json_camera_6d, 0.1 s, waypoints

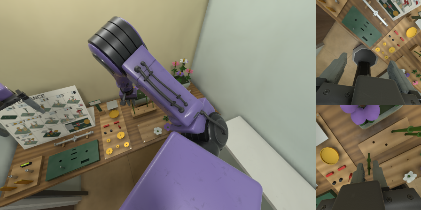R -169 -11 743, -1 55 84, 100 -6 5, 22. L -443 50 374, 0 61 79, 57 -65 50, 94. Base. Head -55 52. Camera 730, 0 -61 -79
{"right": {"position": [-0.169, -0.011, 0.743], "rotation": [-0.074, -0.835, 0.545, 0.997, -0.059, 0.046], "gripper": 0.022}, "left": {"position": [-0.443, 0.050, 0.374], "rotation": [-0.818, -0.454, 0.352, 0.575, -0.647, 0.501], "gripper": 0.094}, "base": [0.000, 0.000, 0.000], "head": [-0.958, 0.911]}

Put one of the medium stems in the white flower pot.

{"right": {"position": [-0.170, -0.009, 0.746], "rotation": [-0.075, -0.837, 0.543, 0.997, -0.058, 0.048], "gripper": 0.022}, "left": {"position": [-0.443, 0.050, 0.374], "rotation": [-0.818, -0.455, 0.352, 0.575, -0.647, 0.501], "gripper": 0.094}, "base": [0.000, 0.000, 0.000], "head": [-0.956, 0.911]}
